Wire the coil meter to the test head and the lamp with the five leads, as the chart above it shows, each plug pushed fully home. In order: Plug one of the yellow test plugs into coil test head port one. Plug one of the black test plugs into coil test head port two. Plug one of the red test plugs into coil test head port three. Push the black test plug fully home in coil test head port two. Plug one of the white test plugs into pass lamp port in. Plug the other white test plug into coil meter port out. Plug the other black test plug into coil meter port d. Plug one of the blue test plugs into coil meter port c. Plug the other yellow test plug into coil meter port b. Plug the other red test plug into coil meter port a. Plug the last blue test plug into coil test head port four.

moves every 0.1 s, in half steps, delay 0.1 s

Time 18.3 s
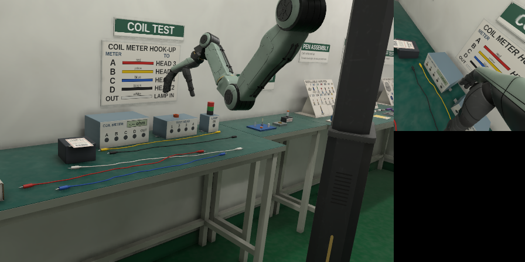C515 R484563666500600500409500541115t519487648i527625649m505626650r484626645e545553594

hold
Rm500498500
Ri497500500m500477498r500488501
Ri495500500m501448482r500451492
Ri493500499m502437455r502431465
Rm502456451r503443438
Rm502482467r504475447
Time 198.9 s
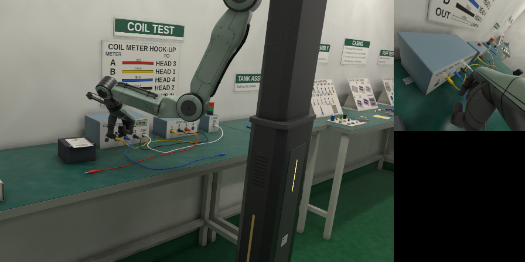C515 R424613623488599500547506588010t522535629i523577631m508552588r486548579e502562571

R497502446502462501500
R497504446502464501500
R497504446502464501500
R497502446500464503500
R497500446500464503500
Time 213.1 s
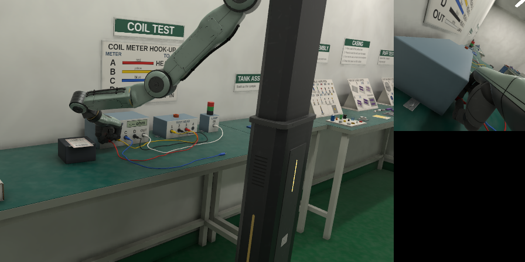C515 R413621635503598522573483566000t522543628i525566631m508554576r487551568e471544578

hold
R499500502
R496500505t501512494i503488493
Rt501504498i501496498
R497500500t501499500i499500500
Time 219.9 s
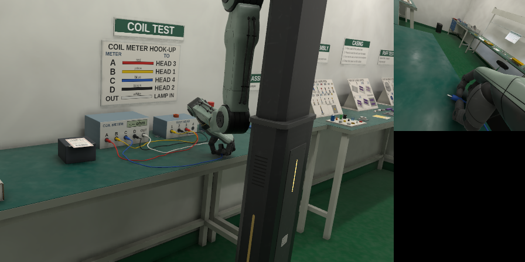C515 R539630644503599515599500485000t522542627i527565630m508552581r487548573e536567556

hold
R500500500t503514493m500501497r500501497
hold
hold
Rm500501499r500502499
hold
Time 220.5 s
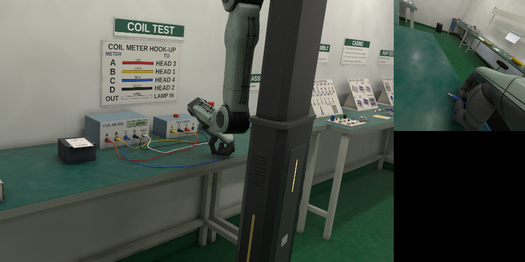C515 R539630644503599515599500485000t522543627i525566630m508553576r487550568e536567556

hold
R500496500
R500492500
R500488500
R500484500
R500478500
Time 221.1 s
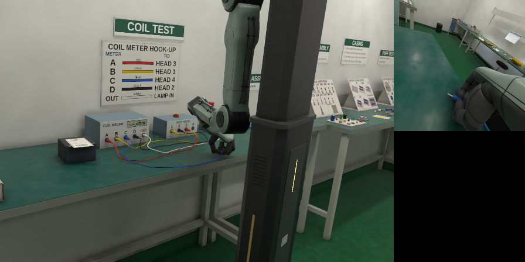C515 R539628644503599515599500485000t522543627i525566630m508554576r487552568e536567555

R500476500
R500476500
R500478500
R500484500
hold
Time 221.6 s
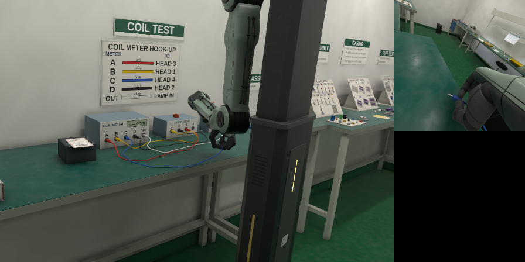C515 R539622644503599515599500485000t522543627i525566630m508554576r487552568e536567555

hold
Rt504516493i503485491
R499500502
R497488513500494503500
R493476528499488504500
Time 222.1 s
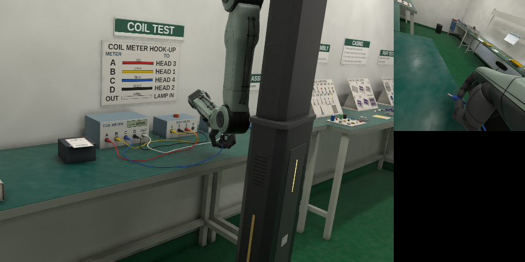C515 R539621644502599515599500485000t522543628i525566630m508554576r487552568e536567555

R488478547499480507500
R483486566501472508500
R483490576498470509500
R483492579498468509500
R482494580500468510500
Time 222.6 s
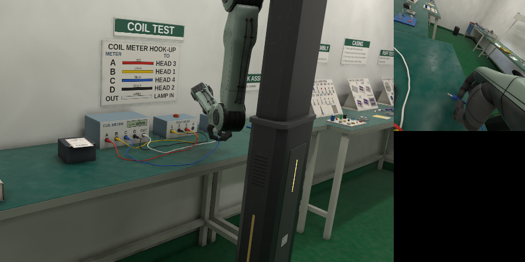C515 R534617660492599513599507508000t522543628i526566630m508554576r487552568e533567563

R480494579498466512500
R480494579497466510500
R482494580497468510500
R482494580495468509500
R480494579497466507500
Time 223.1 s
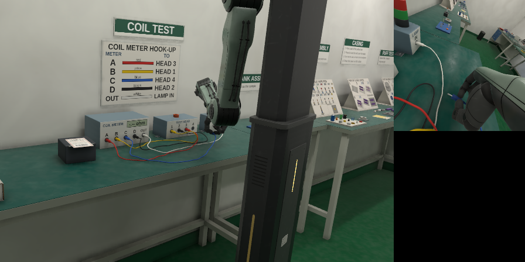C515 R528615682479598504591518538000t522543628i526566631m508554576r487552568e530566578

R478498578497468507500
R479504573497472507500
R481514562498478506500
R482524547497484503500
R486524527499492502500
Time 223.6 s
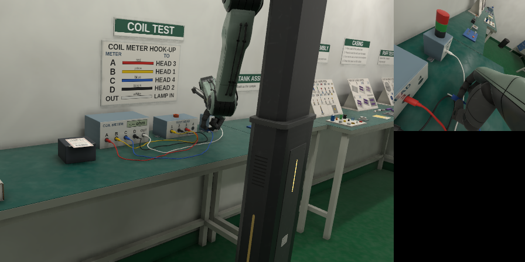C515 R523617701473596493577525559000t523543628i526566631m508554576r487552568e529561597

R490520512
R495514503
R497508500
R499504502
hold
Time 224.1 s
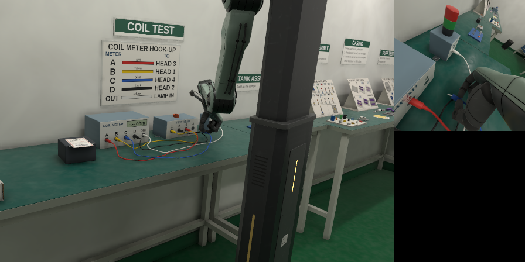C515 R521621704473596493575526561000t523543628i526566631m508554576r487552568e528559601

hold
hold
R488500511502500501500
R476500527502498501500
R470500535
R470498537502498501500t505516492i503484490
